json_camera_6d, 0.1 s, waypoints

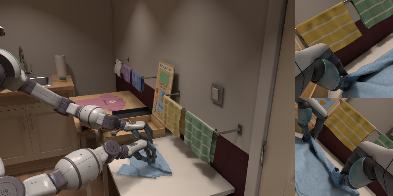R 13 315 1276, 56 70 45, 63 -71 31, 0, tips 16 51 153, 27 64 155, 6 67 155. L 9 251 1477, 58 76 29, -81 57 11, 0, tips 21 -49 154, 29 -67 156, 6 -63 154. Base. Camera 1543, -1 -95 -31
{"right": {"position": [0.013, 0.315, 1.276], "rotation": [-0.536, -0.108, 0.838, 0.634, -0.706, 0.315], "gripper": 0.000, "thumb": [0.016, 0.051, 0.153], "index": [0.027, 0.064, 0.155], "middle": [0.006, 0.067, 0.155]}, "left": {"position": [0.009, 0.251, 1.477], "rotation": [0.081, 0.300, -0.951, -0.813, 0.571, 0.111], "gripper": 0.000, "thumb": [0.021, -0.049, 0.154], "index": [0.029, -0.067, 0.156], "middle": [0.006, -0.063, 0.154]}, "base": [0.000, 0.000, 0.000]}

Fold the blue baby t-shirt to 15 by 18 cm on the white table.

{"right": {"position": [0.032, 0.299, 1.276], "rotation": [-0.536, -0.108, 0.837, 0.634, -0.707, 0.315], "gripper": 0.000, "thumb": [0.025, 0.082, 0.140], "index": [0.028, 0.043, 0.145], "middle": [0.007, 0.055, 0.150]}, "left": {"position": [0.013, 0.247, 1.476], "rotation": [0.081, 0.300, -0.951, -0.813, 0.571, 0.111], "gripper": 0.000, "thumb": [0.025, -0.082, 0.140], "index": [0.029, -0.043, 0.146], "middle": [0.007, -0.054, 0.150]}, "base": [0.000, 0.000, 0.000]}
